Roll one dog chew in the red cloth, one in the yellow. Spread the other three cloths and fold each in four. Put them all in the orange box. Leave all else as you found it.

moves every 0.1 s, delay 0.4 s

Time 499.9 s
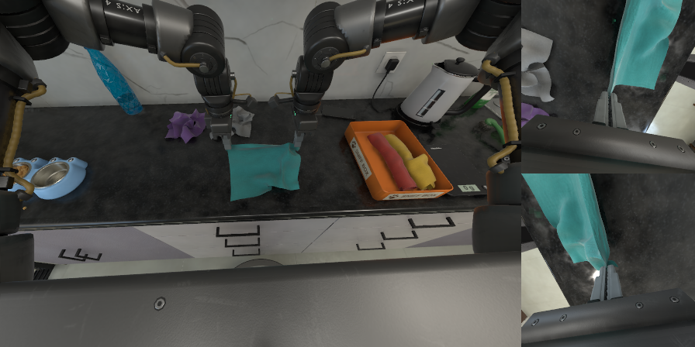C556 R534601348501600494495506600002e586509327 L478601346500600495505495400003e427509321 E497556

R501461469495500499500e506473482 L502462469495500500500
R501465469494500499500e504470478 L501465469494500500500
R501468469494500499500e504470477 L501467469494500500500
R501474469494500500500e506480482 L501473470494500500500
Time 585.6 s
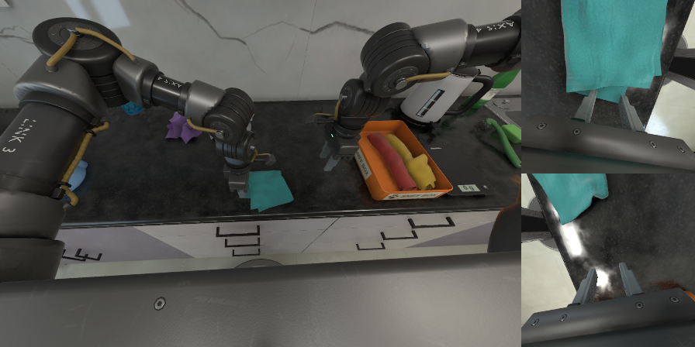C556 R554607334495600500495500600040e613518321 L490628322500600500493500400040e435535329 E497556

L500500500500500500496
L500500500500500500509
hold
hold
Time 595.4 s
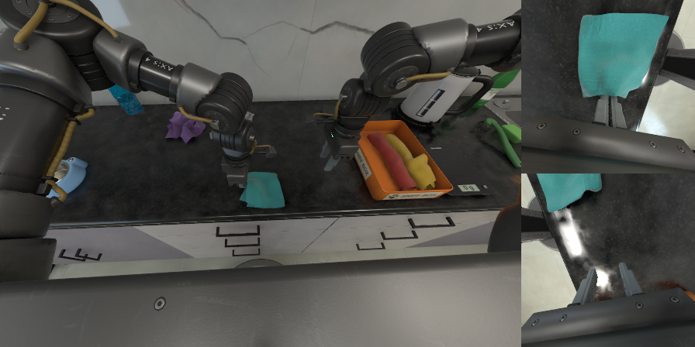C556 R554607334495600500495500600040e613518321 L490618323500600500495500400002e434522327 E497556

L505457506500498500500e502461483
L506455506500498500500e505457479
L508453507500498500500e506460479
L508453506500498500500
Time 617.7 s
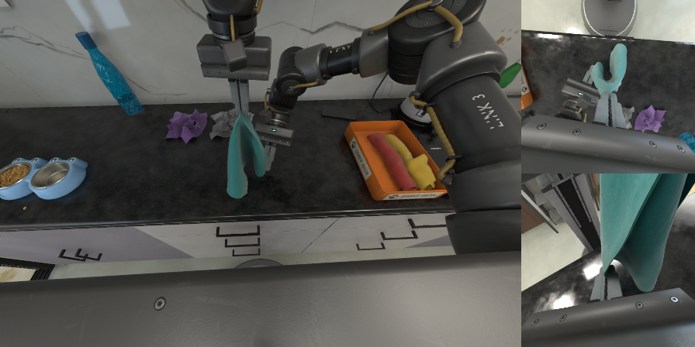C556 R509607328478571433405501532002e573525334 L494559331500600500401500512002e443471289 E497556

R515483501509513491500 L497499499500498498500
R515482501508513492500e521477487 L497499498500498497500
R513481501507513492500e518478487 L497499498500498498500
R513481501506513493500 L497499497500498498500
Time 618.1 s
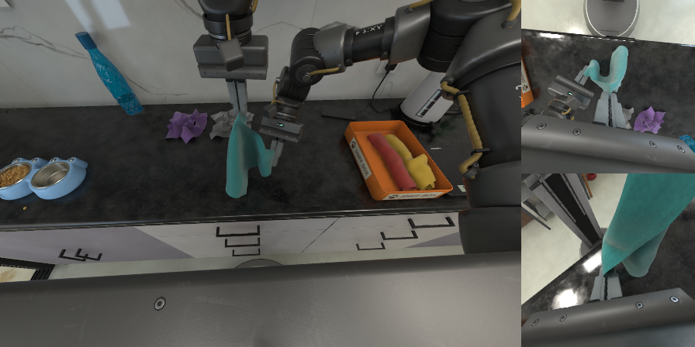C556 R514601329477581446411505545002e583518331 L493559331503600500400503509002e440471289 E497556

R512480500505514492500 L496499497499498498500
R512480499503514492500 L496499496499498497500
R511478497503515491500 L496499495498498497500
R510478495502515490500 L495499493497498498500
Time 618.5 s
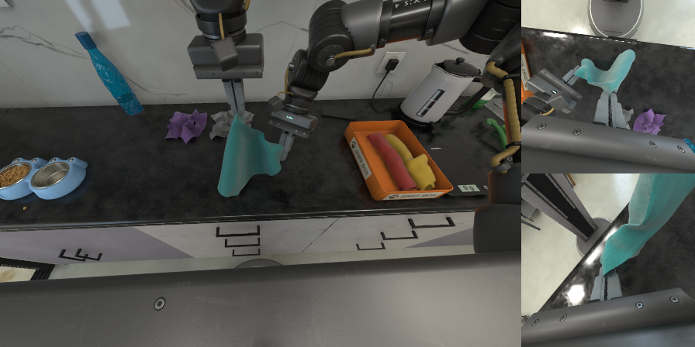C556 R519594330478588458421509560002e590510327 L492558330506600500400505506002e436471289 E497556

R510477493502515490500 L495499491496498498500
R510477492502515490500 L494499490495498498500
R510477491502515490500 L495499490494499497500
R508478491501514490500 L495499489494499497500
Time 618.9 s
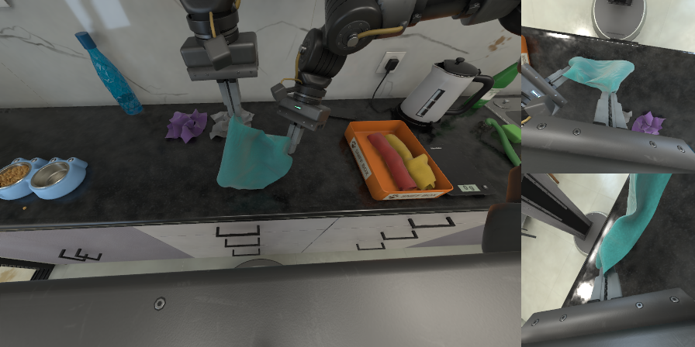C556 R524586329481593468435513575002e594503322 L491558329509600499400509503002e432471289 E497556

R506480490501514491500 L495499488494498498500
R504482488500512492500e496483489 L495499486494498498500
R504485485499511492500e496485490 L496500484494499498500
R503486483498510492500e496487491 L497500481494499498500
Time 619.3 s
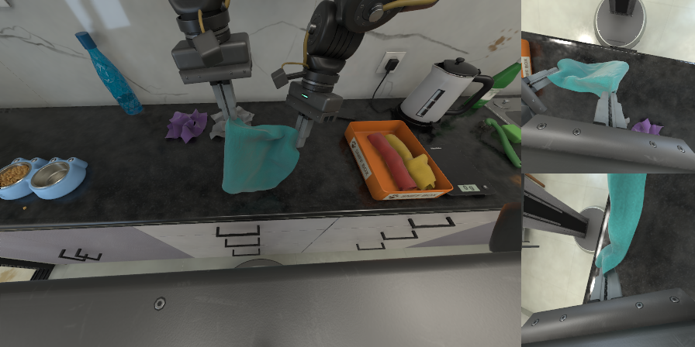C556 R528577326487596473454518587002e594496317 L489557325512599492401512500002e426472290 E497556

R502486479497510493500e497490493 L497501477493499498500
R502487475496509493500e498491493 L497500474492499498500
R502488472495508493500 L497501471491499498500
R502490471495507494500 L498501470492499499500
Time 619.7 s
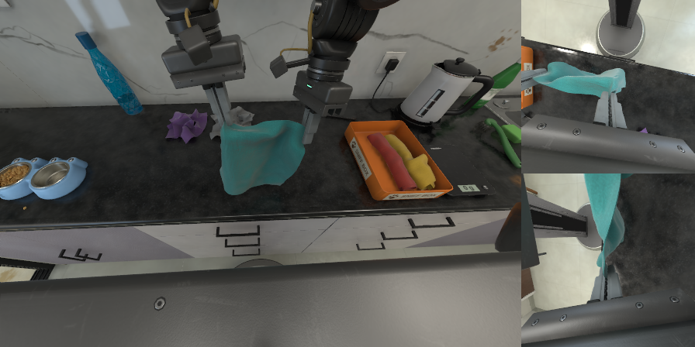C556 R530570321494597475471522593002e593490313 L487557319515598485401515497002e421474291 E497556

R502492472495506495500 L499502472493499499500
R502495474495505496500 L500502474493500499500
R502498477495504498500 L501503477494500499500e492505502
R501501479496503499500 L501504479495500500500
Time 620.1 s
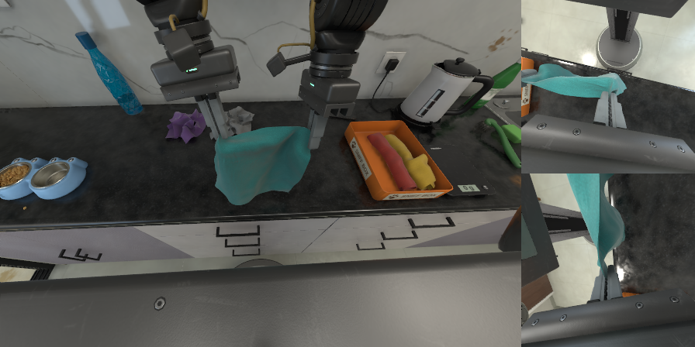C556 R530565311500596471484529594002e593487311 L486558309517595475402516494002e415476292 E497556

R501503480497502499500 L501505480496500500500
R501504481497502499500 L501505481496500499500
R501504484 L500505484496500499500
R500503487497501500500 L500504488
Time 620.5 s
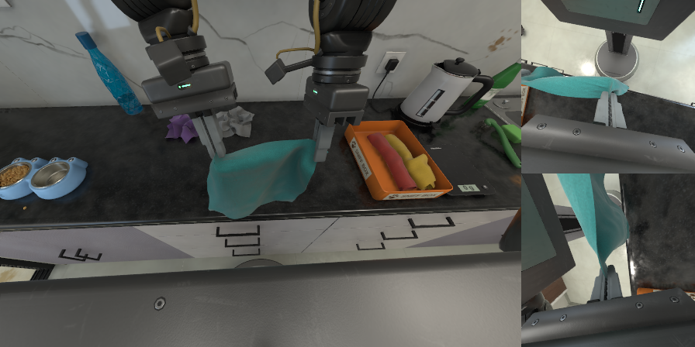C556 R531564302502594465492535593002e595488311 L486559299518593467402517492002e412478292 E497556

R500502492 L501503492498501500500
hold
hold
hold
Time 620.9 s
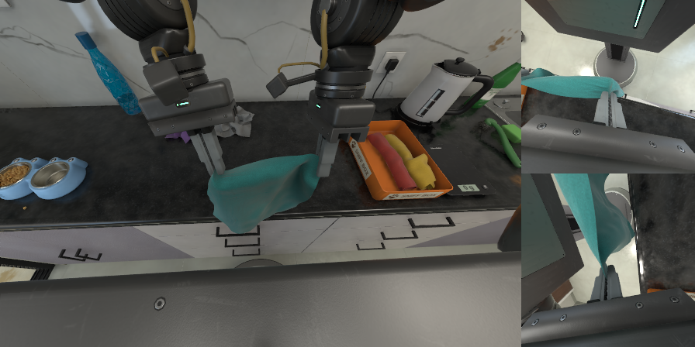C556 R532565295502593462494538592002e596491313 L486561292519591463402517491002e409480294 E497556

hold
hold
hold
hold
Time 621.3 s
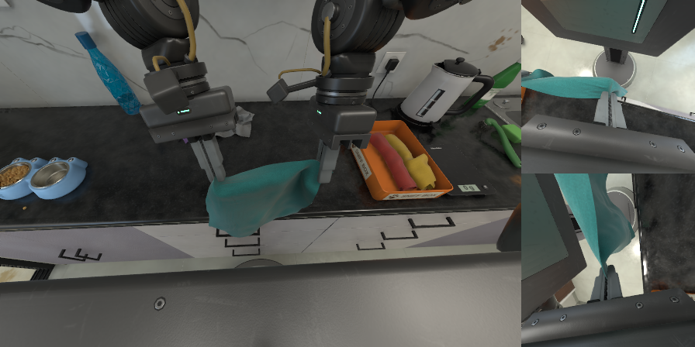C556 R531565293502592461494539592002e596491313 L486561291518590462402517492002e410481295 E497556

hold
hold
hold
hold
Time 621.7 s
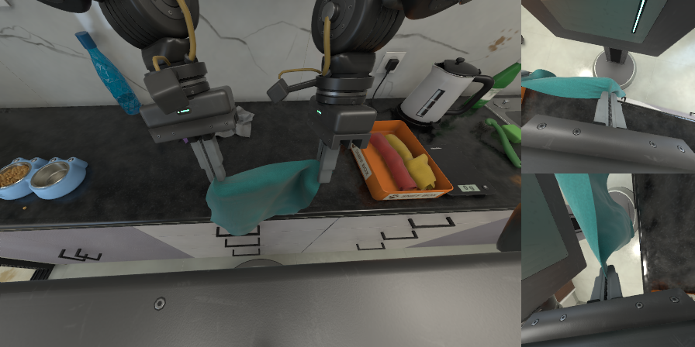C556 R532565293502592461494539592002e596491313 L486561291518590462402517492002e410481295 E497556

hold
hold
hold
hold
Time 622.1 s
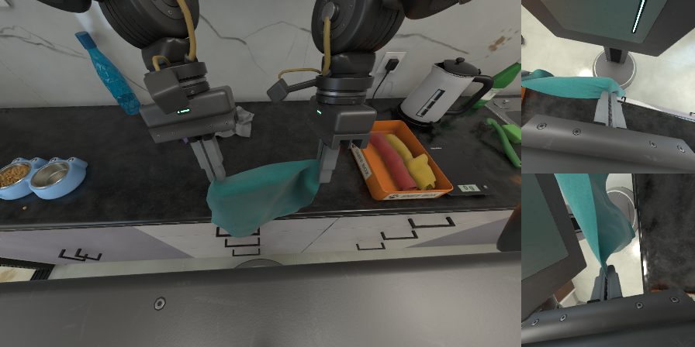C556 R532565293502592461494539592002e596491313 L486561291518590462402517492002e410481295 E497556

hold
hold
hold
hold
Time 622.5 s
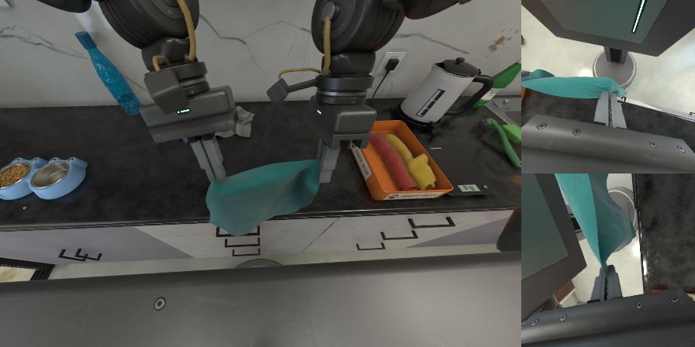C556 R532565293502592461494539592002e596491313 L486561291518590462402517492002e410481295 E497556

hold
R501504497499501500500 L499504496
R501508493498501499500 L499509493498499500500
R501512490497501499500e500507506 L499514490497499499500
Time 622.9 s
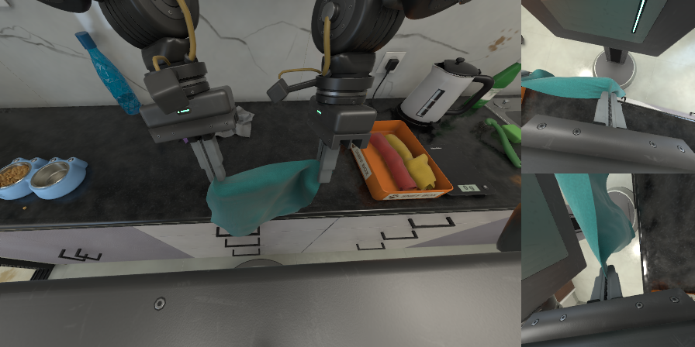C556 R532565293502592461494539592002e596491313 L486561291518590462402517492002e410481295 E497556

R500514490497500500500 L500516490497500499500
R500516491497500500500 L499517491498500499500
R501518493 L500519493498500500500
R501521496499501500500 L500522497e506508511
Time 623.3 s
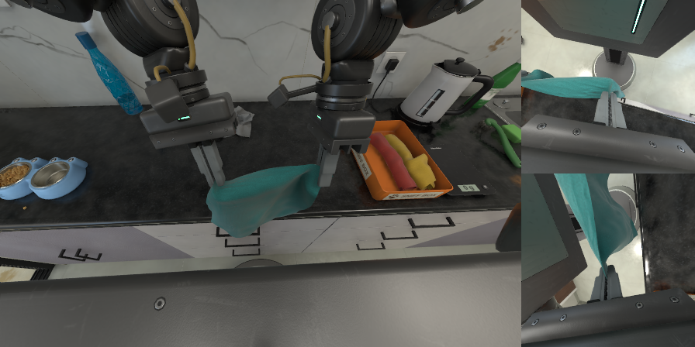C556 R532568291502591459495541591002e596493315 L486564289519590460402517491002e409482297 E497556

R500525499 L500526499
R500529501 L500528501
R500531501 L499531501
R500531501 L499531501
